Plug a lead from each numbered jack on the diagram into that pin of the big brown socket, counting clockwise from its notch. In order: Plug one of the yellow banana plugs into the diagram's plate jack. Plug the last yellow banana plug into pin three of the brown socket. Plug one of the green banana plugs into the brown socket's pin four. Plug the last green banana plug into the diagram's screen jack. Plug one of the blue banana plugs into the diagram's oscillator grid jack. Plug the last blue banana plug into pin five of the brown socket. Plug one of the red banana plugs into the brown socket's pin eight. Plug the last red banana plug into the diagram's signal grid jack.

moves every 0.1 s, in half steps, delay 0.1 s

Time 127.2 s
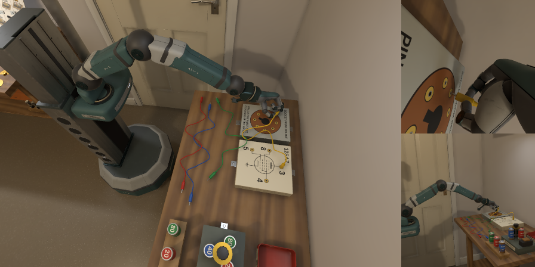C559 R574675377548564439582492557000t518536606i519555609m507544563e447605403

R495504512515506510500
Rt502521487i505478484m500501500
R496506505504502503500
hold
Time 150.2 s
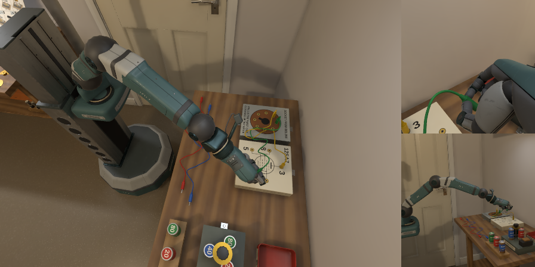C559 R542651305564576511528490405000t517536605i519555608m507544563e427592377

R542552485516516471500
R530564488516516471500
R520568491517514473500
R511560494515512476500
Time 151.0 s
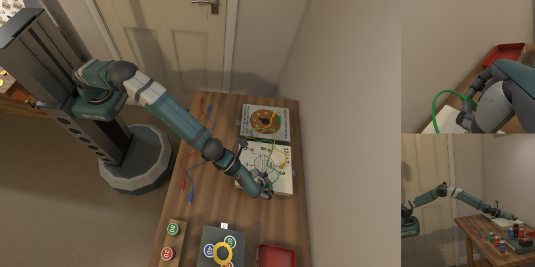C559 R553670302586550510510503401000t517536605i519555608m507544563e437609371

hold
hold
R512512523500496500500
R525522543500494500500
R528524544500494500500
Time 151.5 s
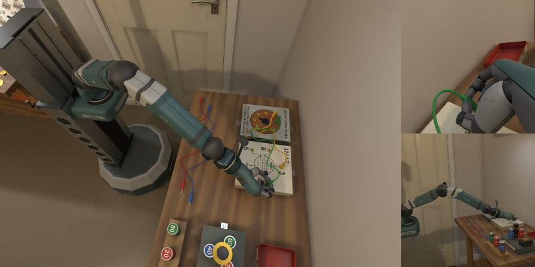C559 R554671305586550511511503401000t517536605i519555608m507544563e437610372

R521516530499494498500
R511512517
R506510503
R504508498
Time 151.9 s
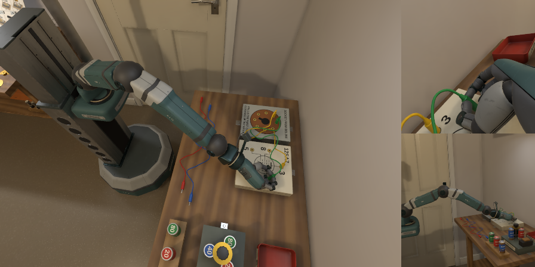C559 R558675311586550514514503401000t517536605i519555608m507544563e440612374

R501508497
R499506498t504517492i505480484
R497506499
R493504499
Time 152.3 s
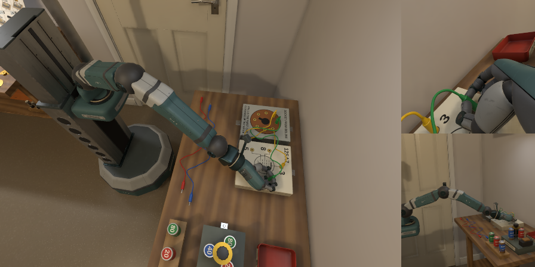C559 R558676310586550514514502401000t518535605i519555608m507544563e440613373

R488504499501500502500
R486504499500498509500
R484504500500496516500
R481504499499496519500
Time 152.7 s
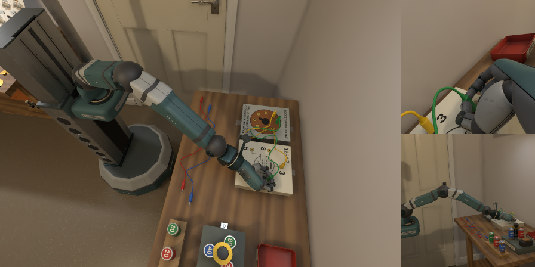C559 R556676310584553514515502401000t518535605i519555608m507544563e440612373

R481504499497494520500
R484506500497494520500
R487506500499494519500
R489504501499496514500
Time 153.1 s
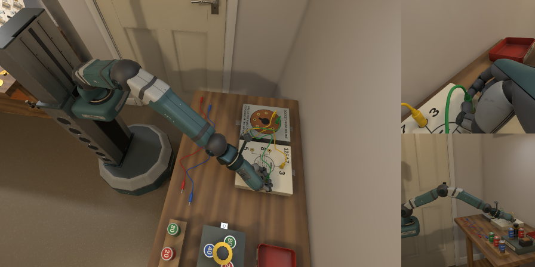C559 R554677310575565516519502402000t517535606i519555609m507544563e439610373

hold
hold
hold
Ri505479482
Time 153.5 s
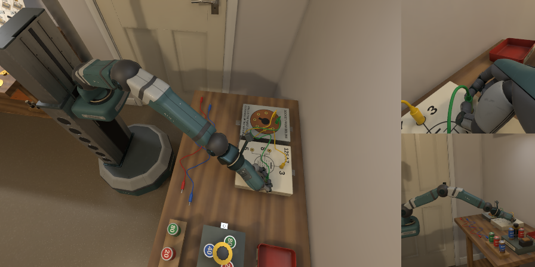C559 R553677309573567516520502402000t518535606i519555609m507544563e439610373

hold
hold
hold
hold
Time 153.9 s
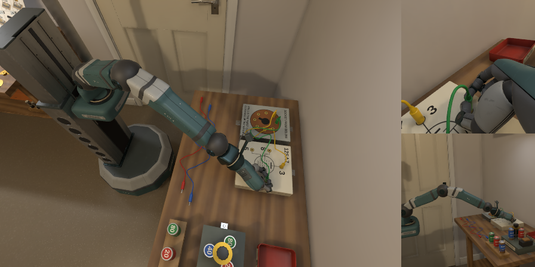C559 R553677309573567516520502402000t518535606i519555609m507544563e439610373

hold
hold
R494504501502500499500
R496506502502504495500t503520489i506477478
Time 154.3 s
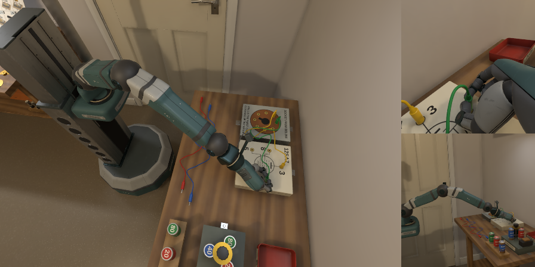C559 R553677309573567516520502402000t518535606i519555609m507544563e439610373

R502508504503504489500t503521488i506476477
R505510504
R503512505
R498514505
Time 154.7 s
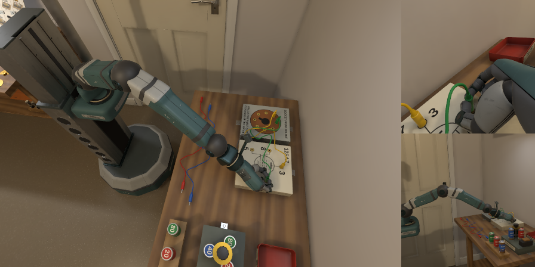C559 R554677309577562515518502402000t518535605i519554608m507544563e439611373

R495516507t503520490i506477479
R493518504
R491522500503502501500
R492524498
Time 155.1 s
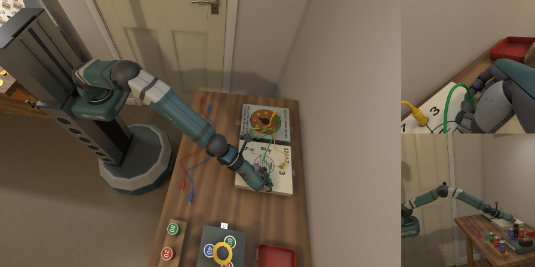C559 R554678310577562515518502402000t518536605i519553606m507544563e439611373

R495528498t503522486i505479484
R496530500
R496530502
R497530504501500502500
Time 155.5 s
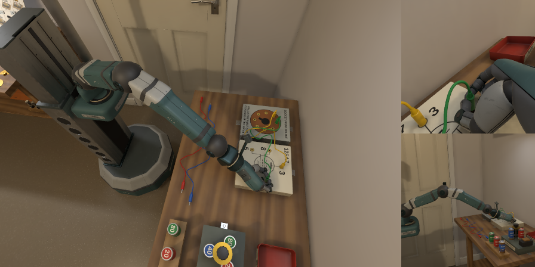C559 R555678309577562515518502402000t520537604i519553606m507544563e439612373

R497530506
R495528507
R493528508
R492528506
